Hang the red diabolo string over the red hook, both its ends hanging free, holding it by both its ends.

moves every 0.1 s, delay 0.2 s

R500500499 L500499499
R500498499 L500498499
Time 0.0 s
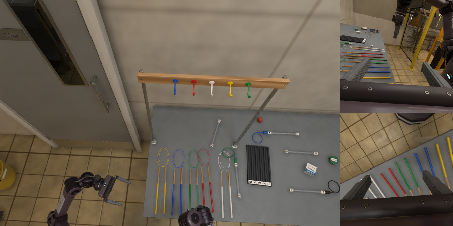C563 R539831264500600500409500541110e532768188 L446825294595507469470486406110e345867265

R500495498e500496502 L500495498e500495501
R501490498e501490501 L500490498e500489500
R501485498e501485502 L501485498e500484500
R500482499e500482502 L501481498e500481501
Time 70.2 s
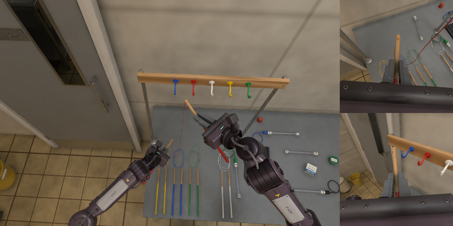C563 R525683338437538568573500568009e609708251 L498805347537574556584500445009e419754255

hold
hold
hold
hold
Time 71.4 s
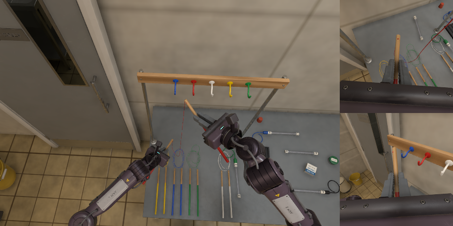C563 R525683338437538568573500568009e609708251 L498805347537574556584500445009e419754255

hold
hold
R502499509
R502499522500501500500
R501500535
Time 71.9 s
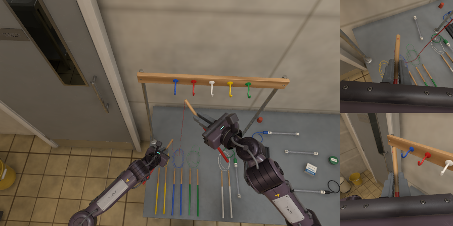C563 R525683339437538568573500568009e608708251 L498805347537574556584500445009e419754255

R502500542500502500500
R510499542500502500500
R519499536501502500500e469506513
R531498521501503500500
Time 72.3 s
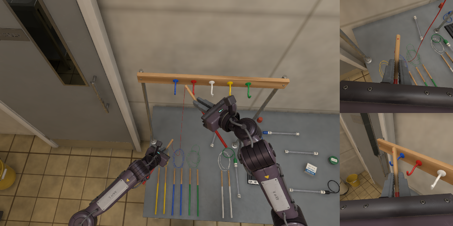C563 R527683357439539569575500566009e593709257 L497805347537575556584500445009e419754255

R542500506
R544503491500502501500
R540507480
R527509468500500500500
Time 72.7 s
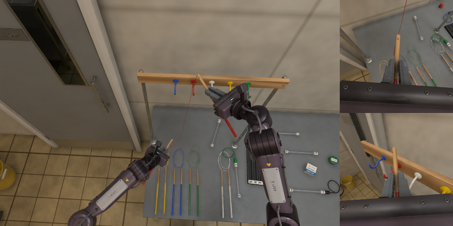C563 R542683362441538571577500564009e600709257 L497805347537574556584500445009e419754255

R515512461500499500500
R506520459500498500500
R501527463501497500500 L500500500501500500500
R499537475501497501500 L503502503503501498500
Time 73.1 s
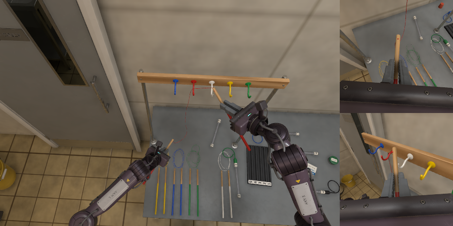C563 R550689347440537571577500564009e624714251 L498805347537574556584500445009e419754255

R498545488502497502500 L505504505506501495500
R496549498502497503500 L507506509509502492500
R495550503503497503500 L509507511511502491500
R494551505504497503500e521530502 L509506510512502490500
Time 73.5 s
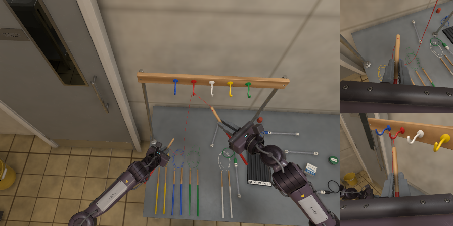C563 R550708341437533570574500567009e640728251 L500807350543567561582499443009e417758254

R495551505504497504500 L509506509513502489500
R496550505504498504500 L509506509513502489500
R496550507504498504500 L509506510513502490500
R495551509504498504500 L509506510512502490500
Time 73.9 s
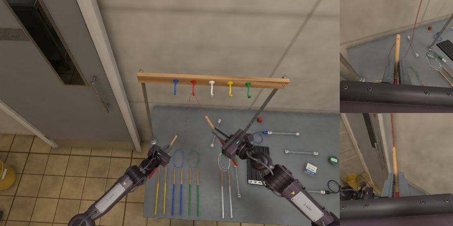C563 R547730344433526569572499570009e648741251 L504810355553548570580497441009e415767252

R495551510504498505500 L509506510512503489500
R495550510505498505500e505523505 L509506509513503489500
R495549510506499505500e501520507 L508506508513502490500
R493549511507499506500 L508505508512502490500
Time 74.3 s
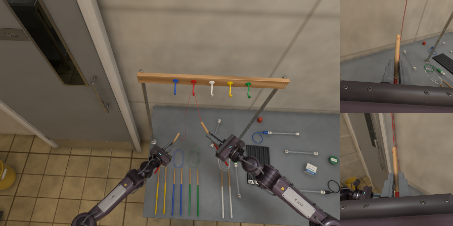C563 R545753349429516569570500572009e652753252 L508813360562525574577496437009e416775253

R493549512507500507500 L508505509512502489500
R493548514507500507500 L508505509513502489500
R492547514508500508500 L508506508513502490500
R492547515509501509500e481530527 L508506508512502490500
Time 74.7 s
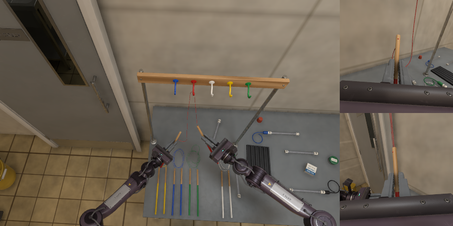C563 R542775355428503569569499572009e650763258 L512816364566501575575497434009e421785258

R491546515509502509500e475532529 L508505508512502489500e528528516
R490545515509502509500 L507505508512502489500
R491546516509502509500 L507506507512502490500
R491546516510502510500 L506506506511501491500
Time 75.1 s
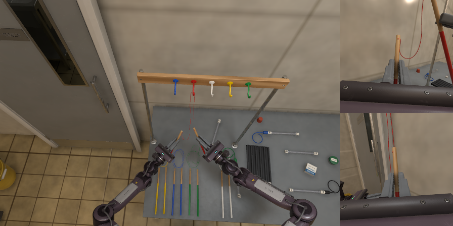C563 R538796362430485570571500571009e641777269 L515819368567478570572498431009e432797264

R491543515510502510500 L505504505509501493500
R492538512508502508500 L504502503506501495500
R493530509506501506500 L503501501504500496500
R495521506505501505500
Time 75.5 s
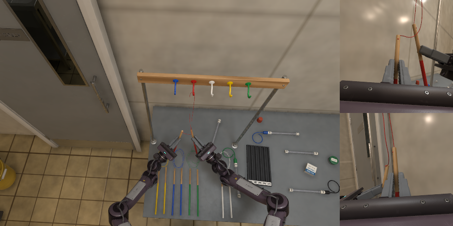C563 R534815369435466568572500569009e623799276 L517822371566461565570500429009e445808267

R497515504503501503500
R499507501
R500501499500501501500 L500499499
R501499499
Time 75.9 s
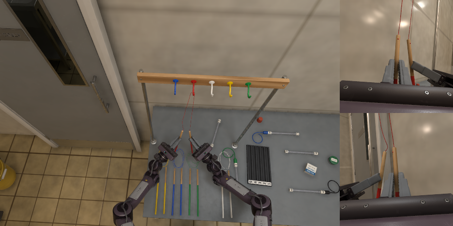C563 R532823371437460567573500568009e613808275 L517822371564459565570499429009e447810267

R500499499500500500500
hold
hold
R500498499
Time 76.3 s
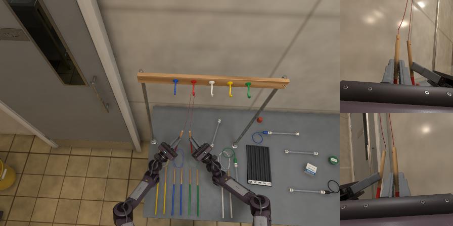C563 R532823371438459567573500568009e612808275 L518822371565459565570499429009e447810267

R500498500 L500498499
R500498500
L500498498
L500498498
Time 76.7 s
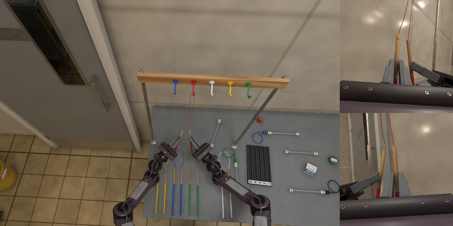C563 R532823372438459567573500568009e612808275 L517822372565459565570499429009e447810267

hold
hold
hold
hold
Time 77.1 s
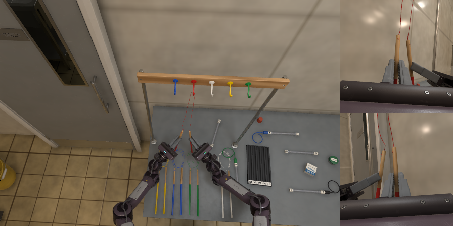C563 R532823372438459567573500568009e612808276 L517822372565459565570499429009e447810267

hold
hold
hold
hold
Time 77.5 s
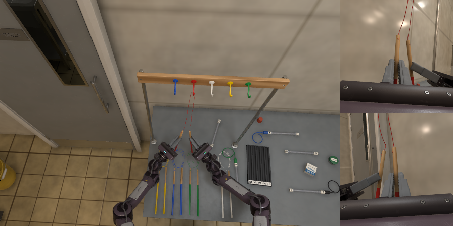C563 R532823372438459567573500568009e612808276 L517822372565459565570499429009e447810267

hold
hold
hold
hold
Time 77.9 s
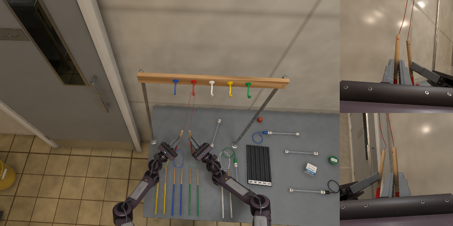C563 R532823372438459567573500568009e612808276 L517822372565459565570499429009e447810267

hold
hold
hold
hold
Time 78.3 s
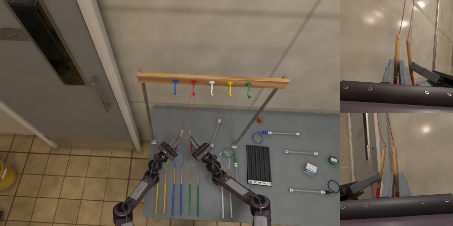C563 R532823372438459567573500568009e612808276 L517822372565459565570499429009e447810267

hold
hold
R500498499500500500524 L500499498500500500524
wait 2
R500499498
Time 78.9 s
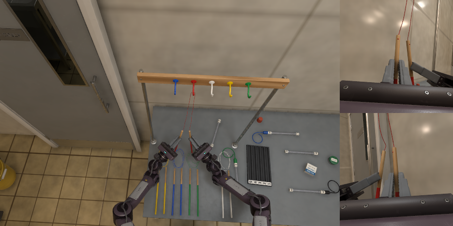C563 R532823372438460567573500568009e612808276 L517822371565459565570499429009e447810267

hold
hold
hold
hold
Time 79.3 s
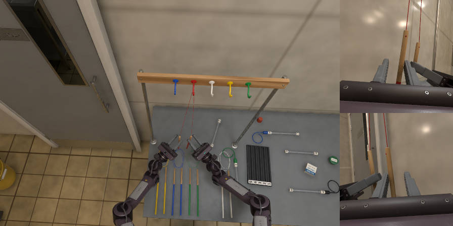C563 R532823372438460567573500568033e612808276 L517822371565459565570499429033e447810267

hold
hold
R502499497 L498498497500500501500
R508499490497500497500e516490500 L492498491498501503500
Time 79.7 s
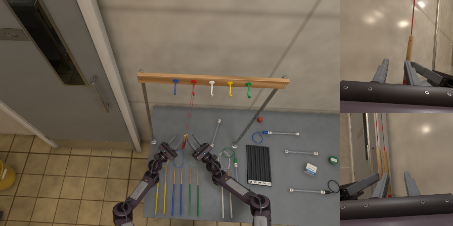C563 R532823372438460567573500568033e612808276 L517822371565459565570499429033e447810267

R515498482494500494500e534477498 L484498483495501506500
R523497474492500492500 L477498475492500508500
R527499469490499491500 L473498470490500510500
R528499467489499490500 L471499469490500511500
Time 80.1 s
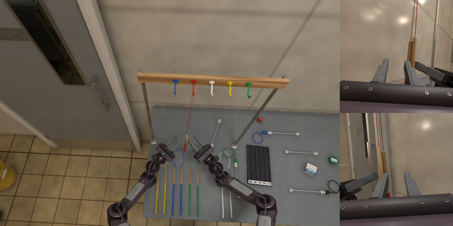C563 R537823367436468570574500568033e626799274 L512822367567467566570500429033e433802262

R526499469490500490500 L472500472490500510500
R521500476492500492500 L478500478492501508500
R514500484494499495500 L485500484495501506500
R507500493 L493500492
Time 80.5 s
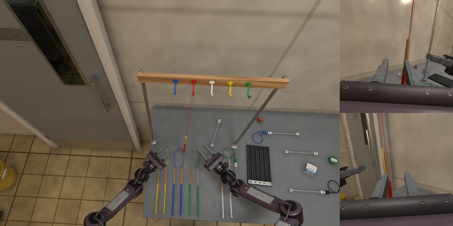C563 R549822354433488573574500568033e644786263 L500821354570488570571499429033e416788250

hold
hold
R500499499
L500499498500500500500
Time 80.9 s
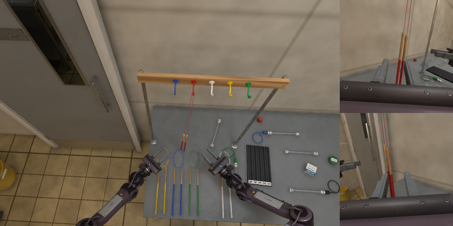C563 R551823351432493573573500568033e647785261 L497822352571492570570500429033e414786248

L500499498
hold
hold
hold
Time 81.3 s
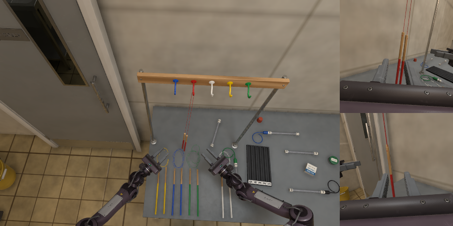C563 R551822351432493573573500568033e647785261 L497822351571493570570500429033e414786247

hold
hold
hold
hold
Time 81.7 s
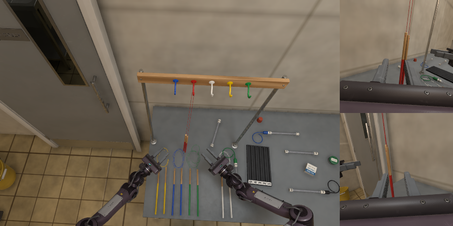C563 R551823351432493573573500568033e647785261 L497822352571493570570500429033e414786248

hold
hold
hold
hold
